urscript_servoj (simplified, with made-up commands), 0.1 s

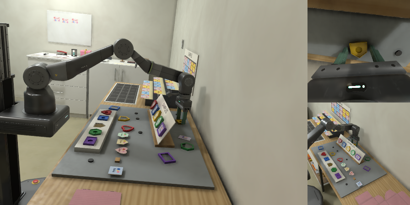R joints -11 74 29 0 77 -4, 800 80 32, 0 0 -100, -27 96 0, 64. Torso joints 442. Base. Camera 597 -1148 487, 3 96 -29, 99 0 10
servoj([-0.1950, 1.2940, 0.5043, 0.0024, 1.3416, -0.0765])
rq_move(106)
set_torso([0.442])
set_base([0.000, 0.000, 0.0000])

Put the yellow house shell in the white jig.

servoj([-0.1950, 1.2962, 0.5053, 0.0022, 1.3385, -0.0763])
rq_move(150)
